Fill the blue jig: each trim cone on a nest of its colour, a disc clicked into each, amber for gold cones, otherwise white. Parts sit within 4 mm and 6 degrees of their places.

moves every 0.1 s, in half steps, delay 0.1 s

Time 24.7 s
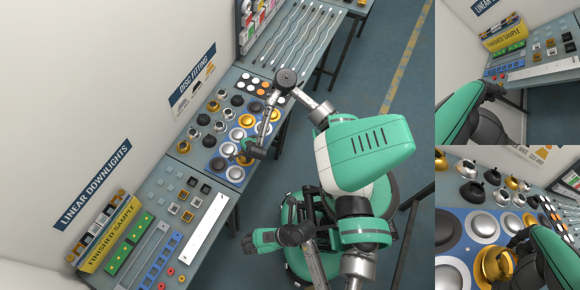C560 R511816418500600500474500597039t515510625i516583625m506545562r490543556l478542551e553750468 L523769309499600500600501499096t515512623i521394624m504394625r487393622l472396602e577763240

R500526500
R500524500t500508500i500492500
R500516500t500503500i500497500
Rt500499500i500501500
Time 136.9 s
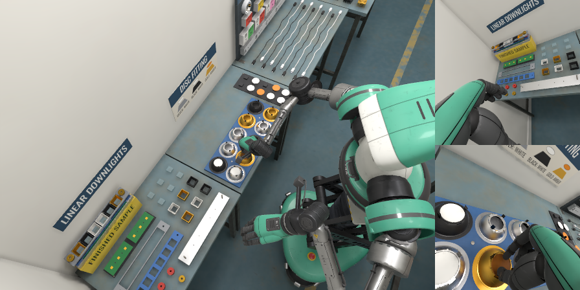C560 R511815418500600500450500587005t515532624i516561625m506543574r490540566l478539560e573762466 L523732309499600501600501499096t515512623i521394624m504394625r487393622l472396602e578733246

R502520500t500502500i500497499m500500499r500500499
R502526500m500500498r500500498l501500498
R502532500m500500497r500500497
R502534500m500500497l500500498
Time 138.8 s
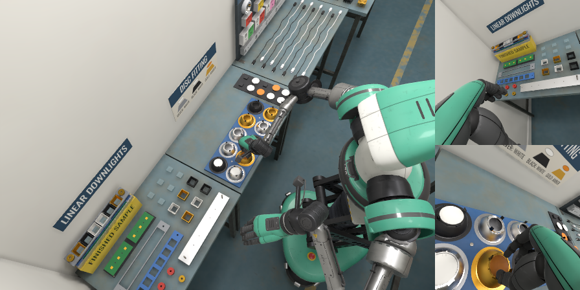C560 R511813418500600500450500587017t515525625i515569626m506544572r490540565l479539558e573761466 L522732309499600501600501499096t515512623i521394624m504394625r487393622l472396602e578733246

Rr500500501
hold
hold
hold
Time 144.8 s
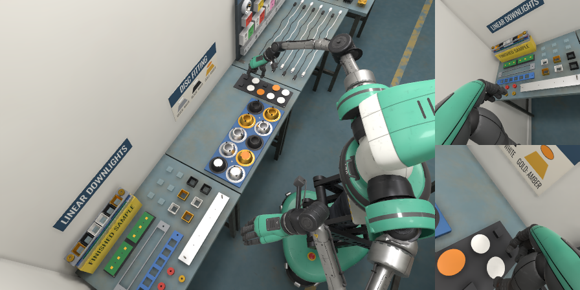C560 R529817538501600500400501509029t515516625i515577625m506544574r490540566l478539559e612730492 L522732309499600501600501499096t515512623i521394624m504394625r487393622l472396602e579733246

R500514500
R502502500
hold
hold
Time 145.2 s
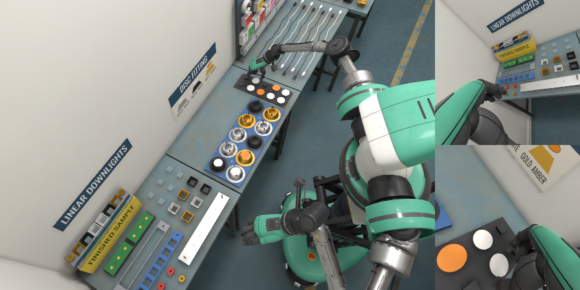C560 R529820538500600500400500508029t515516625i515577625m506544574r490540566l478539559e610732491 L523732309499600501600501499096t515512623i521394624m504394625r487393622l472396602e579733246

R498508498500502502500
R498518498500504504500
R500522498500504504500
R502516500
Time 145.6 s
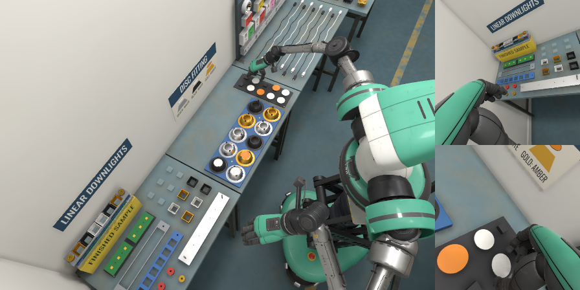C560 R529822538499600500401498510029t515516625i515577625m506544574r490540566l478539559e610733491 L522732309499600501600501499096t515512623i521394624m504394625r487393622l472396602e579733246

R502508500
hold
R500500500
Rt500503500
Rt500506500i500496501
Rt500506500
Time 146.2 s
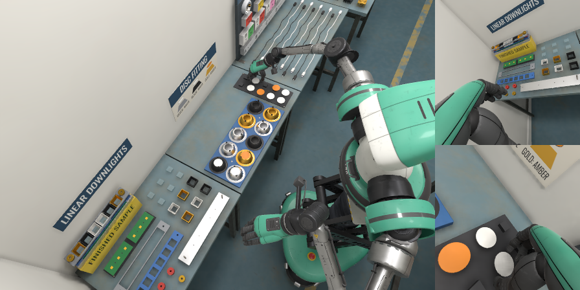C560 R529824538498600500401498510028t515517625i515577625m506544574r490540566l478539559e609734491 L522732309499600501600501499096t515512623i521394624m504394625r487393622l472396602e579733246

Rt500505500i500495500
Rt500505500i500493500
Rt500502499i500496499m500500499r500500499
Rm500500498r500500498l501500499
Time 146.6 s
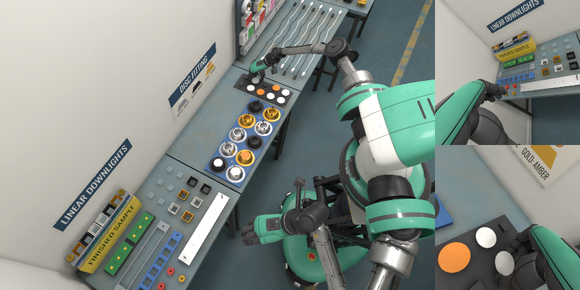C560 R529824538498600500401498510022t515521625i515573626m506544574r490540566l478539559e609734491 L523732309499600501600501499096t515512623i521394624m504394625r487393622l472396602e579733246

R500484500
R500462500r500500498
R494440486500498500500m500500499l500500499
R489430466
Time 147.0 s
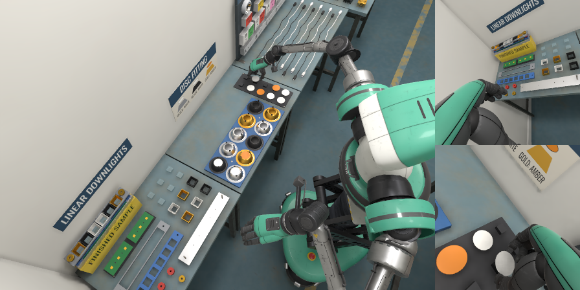C560 R529819538498600500401498510023t515521624i515573625m506544572r490540564l479539558e611732491 L522732309499600501600501499096t515512623i521394624m504394625r487393622l472396602e579733246

R478444435500496500500
R469472411
R463496395
R461502393498498498500
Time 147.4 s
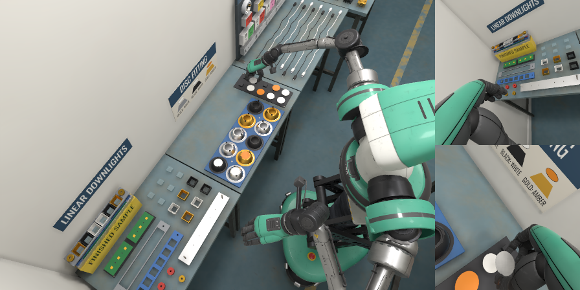C560 R524810523498600501400498508023t515521624i515573625m506544572r490540564l479539558e617725492 L523732309499600501600501499096t515512623i521394624m504394625r487393622l472396602e579733246

R463500393498496498500
R463500393
R463500393500498500500
R463500393500498500500
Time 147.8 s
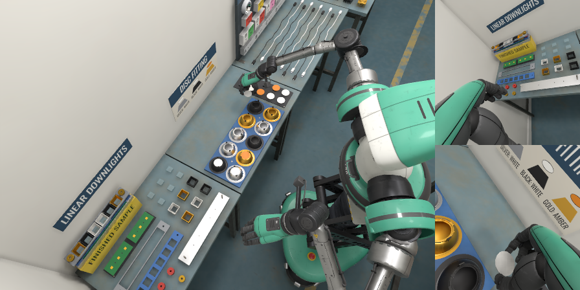C560 R516810501499600500400499506023t515521624i515573625m506544572r490540564l479539558e616724492 L522732309499600500600501499096t515512623i521394624m504394625r487393622l472396602e579733246

R461500393500496500500
R461500395
R463500395500498500500
R463498393500498500500
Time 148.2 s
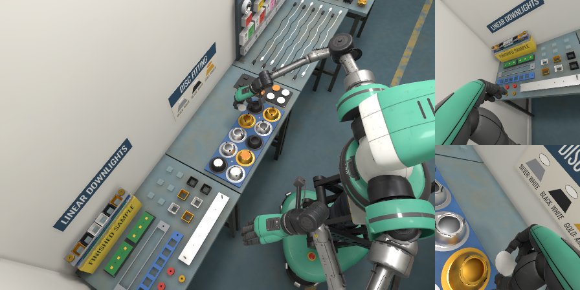C560 R508810479499600500400499504023t515521624i515573625m506544572r490540564l479539558e611729492 L522732309499600501600501499096t515512623i521394624m504394625r487393622l472396602e579733246

R463498393500496500500
R461500393
R463500393500498498500e443542480
R463500393500498498500
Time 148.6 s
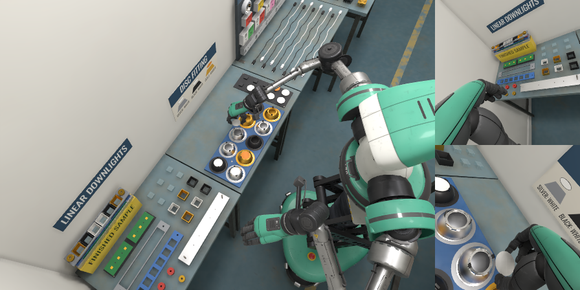C560 R500810456500600500400500502023t515521624i515573625m506544572r490540564l479539558e602738489 L523732309499600500600501499096t515512623i521394624m504394625r487393622l472396602e579733246

R463498395500496500500
R465500397500496500500
R471508417
R480520445
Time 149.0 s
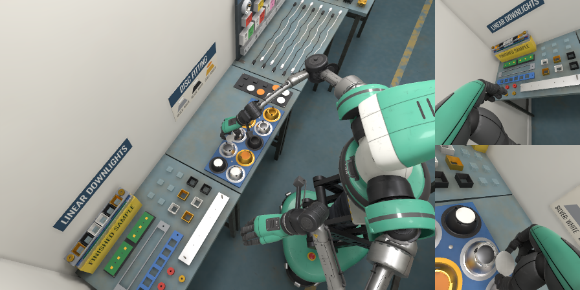C560 R493810435500600500400500500023t515521624i515573625m506544572r490540564l479539558e589747483 L522732309499600501600501499096t515512623i521394624m504394625r487393622l472396602e578733246

R491520474
R498510492
hold
R502500500
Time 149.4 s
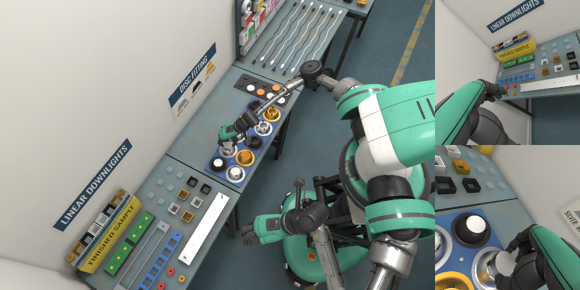C560 R491813429500600500400500500023t515521624i515573625m506544572r490540564l479539558e584752479 L522732309499600501600501499096t515512623i521394624m504394625r487393622l472396602e578733246

hold
R502504500 L500500500
R504510500500500502500
R506512500
R504510500500500502500t500502500
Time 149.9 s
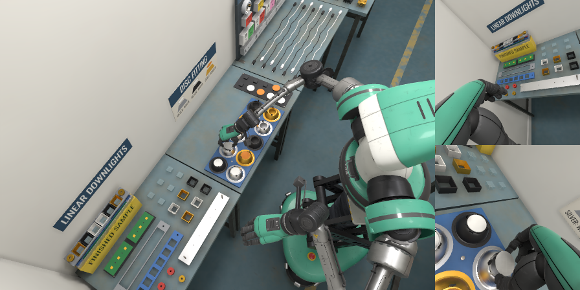C560 R491814429500600500400500500023t515521624i515573625m506544572r490540564l479539558e585752479 L522732309499600501600501499096t515512623i521394624m504394625r487393622l472396602e578733246

R502508500500500502500t500501500i500499500
Rt500499500i500501500
Rt500499500
Rt500498500i500502500
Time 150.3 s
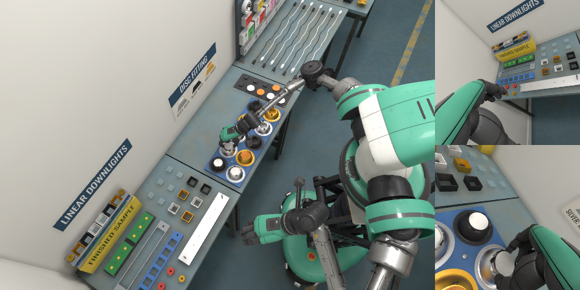C560 R492816429498600500400498500023t515520624i515573625m506544572r490540564l479539558e585752479 L523732309499600501600501499096t515512623i521394624m504394625r487393622l472396602e578733246

Rt500498500i500503500
Rt500498500i500503500
Ri500503500
Ri500503500
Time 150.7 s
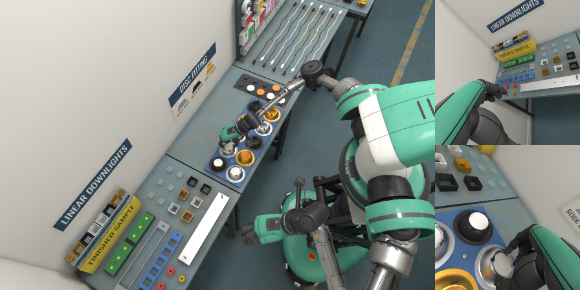C560 R492816429498600500400498500027t515518624i515575625m506544572r490540564l479539558e585752479 L523732309499600501600501499096t515512623i521394624m504394625r487393622l472396602e578733246

hold
hold
Ri500499500
hold
hold
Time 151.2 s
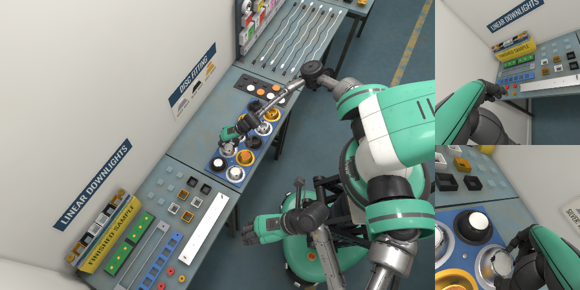C560 R492816429498600500400498500028t515517624i515578625m506544572r490540564l479539558e585752479 L522732309499600501600501499096t515512623i521394624m504394625r487393622l472396602e578733246

R496494500
R494490500500500496500t500501500i500499500m500500503r500500503l500500502
R494490500t500506500i500494500
Rt500512500i500488500r500500502
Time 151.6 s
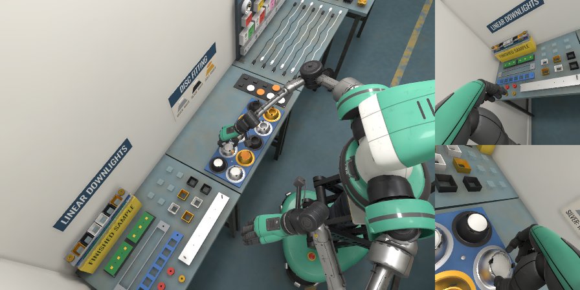C560 R491815429500600500400500500028t515518624i515577625m506544573r490540565l479539558e585752479 L523732309499600501600501499096t515512623i521394624m504394625r487393622l472396602e578733246

Rt500511500i500488500
hold
Rt501502499i501497499m500500499r500500499l500500499
Rt500501500i500498500m500499500r499500500l501500500
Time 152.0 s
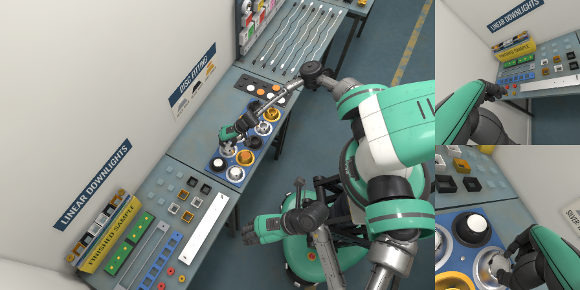C560 R491815429500600500400500500010t515529624i515564625m506544574r490540566l478539559e584752479 L522732309499600501600501499096t515512623i521394624m504394625r487393622l472396602e578733246

Rt500499500i500499500m500499500
Rt500501500i500498500m500500499r500500499l500500499
Rt500501500i500498500m500501500r501500500l500500501
Rl500500501
Rt500499500i500501500m500500501r500500501
Rt500500501i500499500
Rt500502500i500498500m500500499r499500499l500500498
Rt500500501i500501500m499500500r499500500l500500499
Rt500502500i500499500
Ri500501500m500500501r500500501
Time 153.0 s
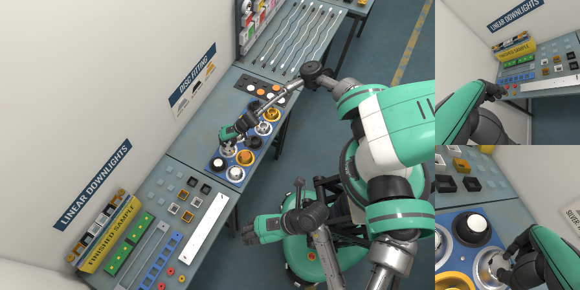C560 R491815429500600500400500500007t515531624i516561625m506544574r490540566l478539559e584752479 L522732309499600501600501499096t515512623i521394624m504394625r487393622l472396602e578733246

R500502500
R500508500
R500514500
R502520502t500501500
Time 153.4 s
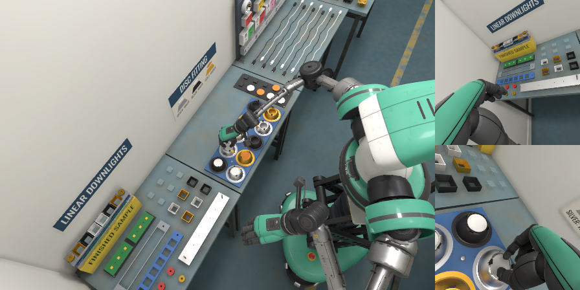C560 R491815429500600500400500500006t515531625i516562625m506544575r490540566l478539559e584752479 L523732309499600501600501499096t515512623i521394624m504394625r487393622l472396602e578733246

R502526502
R502534502i499500501
R502538502
R502542502
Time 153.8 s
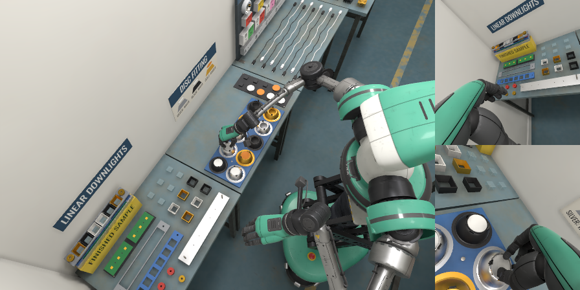C560 R491815429499600500400499500006t515531624i515561625m506544575r490540566l478539559e584753478 L523732309499600501600501499096t515512623i521394624m504394625r487393622l472396602e579733246

Rt501502500
Ri500501500
hold
hold
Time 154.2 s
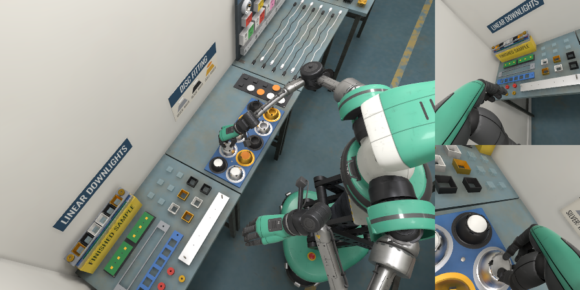C560 R490815429499600500400499500006t514531624i515561626m506544575r490540566l478539559e584753478 L524732309499600501600501499096t515512623i521394624m504394625r487393622l472396602e579733246

R504548502t502503500i500501500
R504550502
R506552502t502504500
hold
hold
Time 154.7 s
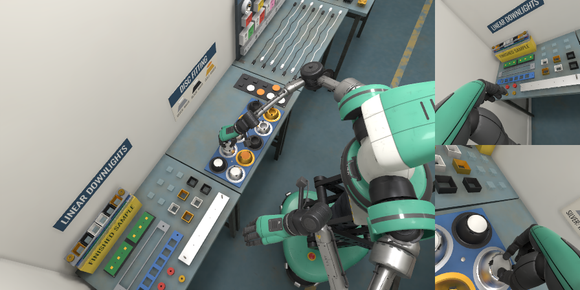C560 R491815429499600500400499500006t514532624i515561626m506544575r490540566l478539559e584753478 L524731309499600501600501499096t515512623i521394624m504394625r487393622l472396602e578733246

hold
R502520504
R500494504t503500500i500504499e502488506
R496486502t502492500i499509499
Rt501484500i499515499
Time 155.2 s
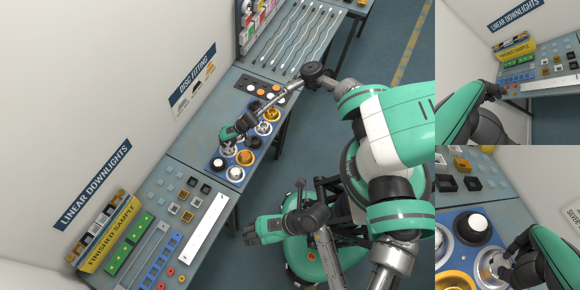C560 R491815429501600500400501500005t516534624i515562625m506544575r490540566l478539559e584752479 L523732309499600501600501499096t515512623i521394624m504394625r487393622l472396602e579733246

R504494498t499485500i500513500
hold
Ri500502501
Rt499498500
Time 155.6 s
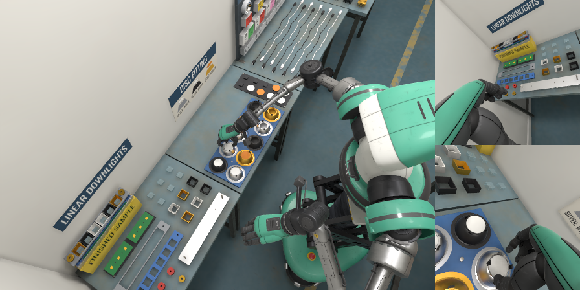C560 R491813429500600501400500500028t516518624i515577625m506544575r490540566l478539559e584751479 L523731309499600501600501499096t515512623i521394624m504394625r487393622l472396602e578733246

hold
hold
hold
R504502500
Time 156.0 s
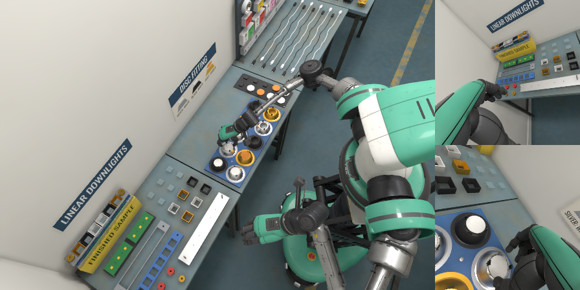C560 R491813430500600500400500500030t515516624i515577626m506544575r490540566l478539559e584751479 L522732309499600501600501499096t515512623i521394624m504394625r487393622l472396602e578733246

R504506500t500503500i500497500
Rt500509500i500491500
Rt500512500i500487500
Rt500511500i501487500
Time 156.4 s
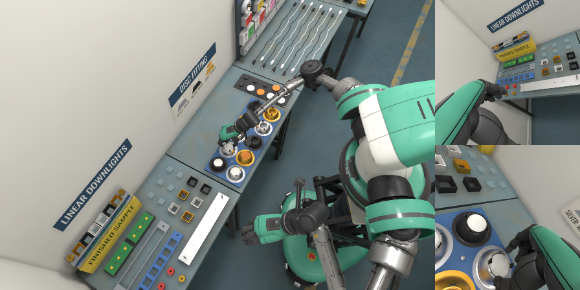C560 R491814430500600500400500500025t515519624i515574626m506544575r490540566l478539559e584751479 L522732309499600501600501499096t515512623i521394624m504394625r487393622l472396602e578733246

Rt500509500i500493500
Rt500503500i500496500
hold
Rt500501499i501496499m500500498r500501499
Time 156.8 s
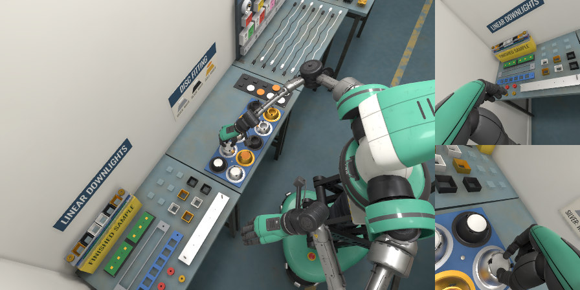C560 R491814429500600500400500500008t515530624i515562626m506544575r490540566l478539559e584751479 L522732309499600501600501499096t515512623i521394624m504394625r487393622l472396602e578733246

Rt500502500i500499500m500500499r500501500
R500504500
R500508500m500500501
R500508500
R500506500
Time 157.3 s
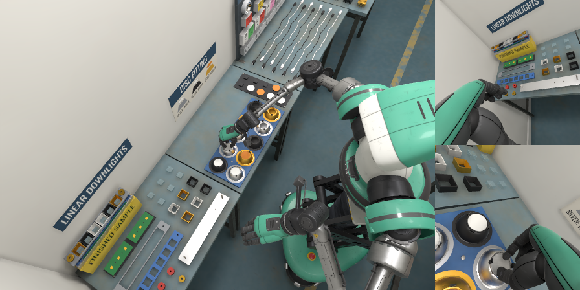C560 R491815429500600500400500500005t515532624i515561626m506544574r490541566l478539559e584752479 L523732309499600501600501499096t515512623i521394624m504394625r487393622l472396602e578733246

hold
R498506502i500501499
R496506504
R496504504
R498502502
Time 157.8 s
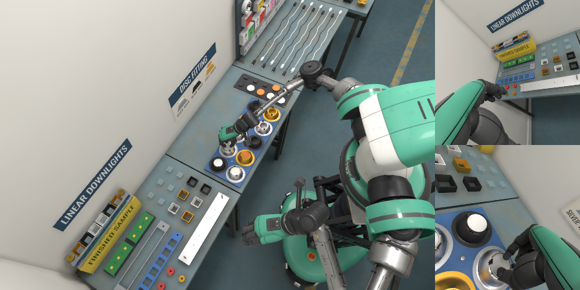C560 R491815430500600500400500500006t515532625i516561625m506544574r490541566l478539559e584752479 L523732309499600501600501499096t515512623i521394624m504394625r487393622l472396602e578733246

R500498502t499501500
R502500502i500500501
R500502502
R500504500
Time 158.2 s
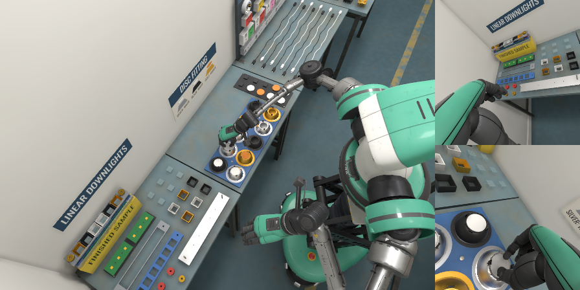C560 R491815430500600500400500500006t515532625i515562625m506544574r490541566l478539559e584752479 L522732309499600501600501499096t515512623i521394624m504394625r487393622l472396602e578733246

R500506500
R502514500
R502520500t501500500
R504526500i500501500
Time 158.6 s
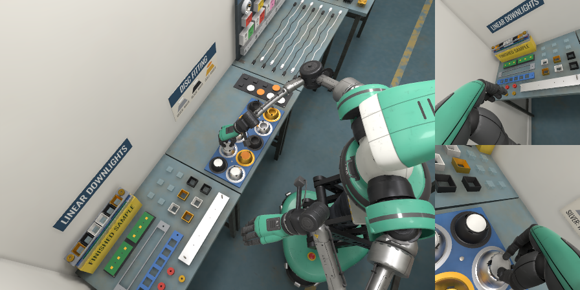C560 R490815430499600500400499500005t514532625i516561626m506544574r490541566l478539559e584752479 L523732309499600501600501499096t515512623i521394624m504394625r487393622l472396602e578733246

R504532500
R504534500
R504536502t501500500
Rt501499500
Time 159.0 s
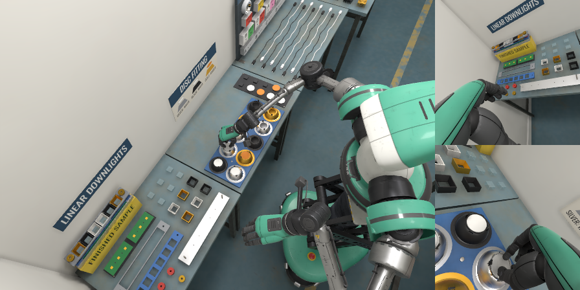C560 R490816429499600500400499500004t515533624i516560625m506544574r490541566l478539559e584753478 L523732309499600501600501499096t515512623i521394624m504394625r487393622l472396602e579733246

Ri499502500
hold
R506536502
R506532502t501501500i500499500m500500499r500500499
R504510502m500500498r500500498l501500499
R504484502i500499500
R502462504500498498500t500496501i500503501
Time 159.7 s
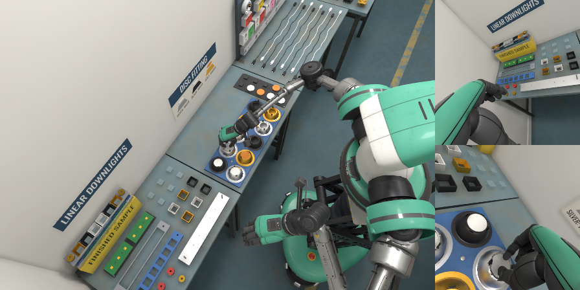C560 R491816430500600500400500500004t515534623i516560625m506544573r490541565l479539559e584753478 L523732309499600501600501499096t515512623i521394624m504394625r487393622l472396602e579733246

R504448512t500488501i500512501m500499501r500500501l500500501
R517460543500496500500t500484501i500517501
R528476577500496500500t500487500i499514500
R533490599500494500500m500500501
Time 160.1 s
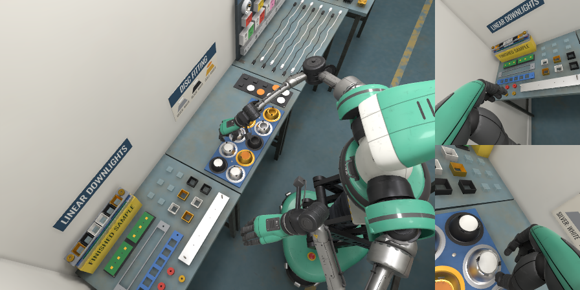C560 R493807436500600501400500498022t515521625i516573626m506543574r490541566l479539559e587748482 L523732309499600501600501499096t515512623i521394624m504394625r487393622l472396602e578733246

R533500605500494500500t500497500
R533504607500494500500
R535504605
R535504605500496500500
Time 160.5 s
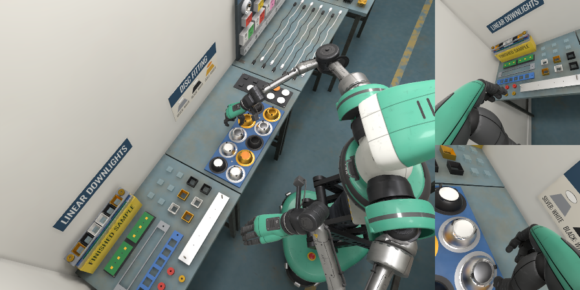C560 R499807457500600501400500494029t515517624i515578626m506543575r490541566l479539559e599739489 L522732309499600501600501499096t515512623i521394624m504394625r487393622l472396602e578733246

R535504605498494498500
R535504607498494498500
R535502607500494500500
R535504605
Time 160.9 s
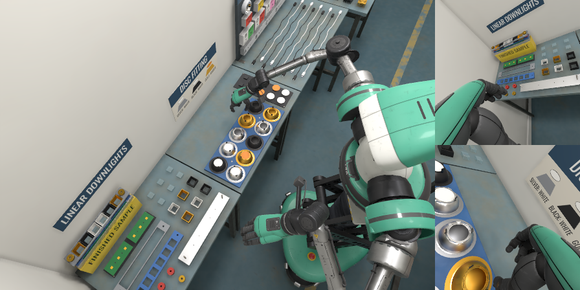C560 R507808479500600500400500490029t515516625i515578626m506543575r490541566l479539559e609731491 L523732309499600501600501499096t515512623i521394624m504394625r487393622l472396602e579733246

R535504605500496500500
R535504603500494500500
R535504603500494500500
R535504605500494500500
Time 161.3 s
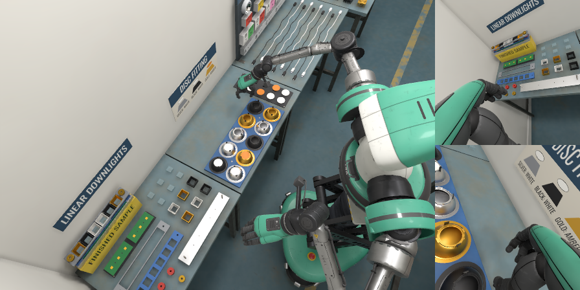C560 R514809501500600500401500487029t515516625i515578626m506543575r490541566l479539559e613727492 L523732309499600501600501499096t515512623i521394624m504394625r487393622l472396602e578733246

R533506603500494500500
R529522591500494500500
R524538575
R515550544
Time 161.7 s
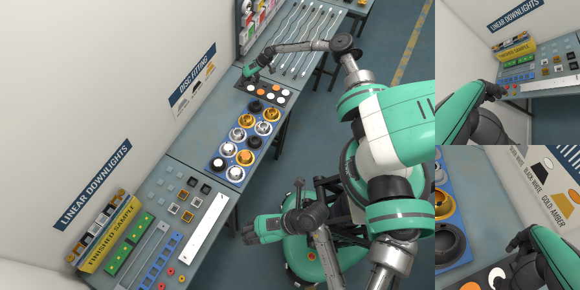C560 R521812521500600500401500483029t515516625i515578626m506543575r490541566l479539559e612729492 L523732309499600501600501499096t515512623i521394624m504394625r487393622l472396602e578733246

R505548516502498500500
R502532500
hold
hold
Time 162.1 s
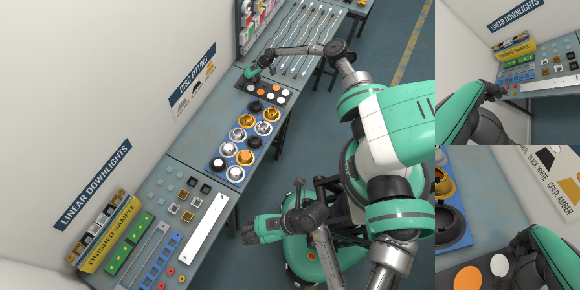C560 R522820525500600500402500482029t515516625i515578626m506543575r490541566l479539559e608735491 L522732309499600501600501499096t515512623i521394624m504394625r487393622l472396602e578733246

R500498500
R500500500
R498510500500502502500
R500518500498504504500
R500520500
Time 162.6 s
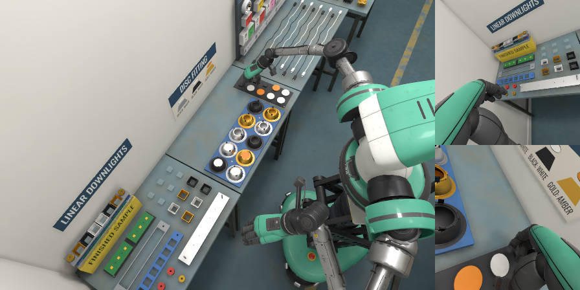C560 R522821525499600500402500483029t515516625i515578626m506543575r490541566l479539559e608735491 L522732309499600501600501499096t515512623i521394624m504394625r487393622l472396602e578733246

R500514498500502502500
R500508498
hold
hold
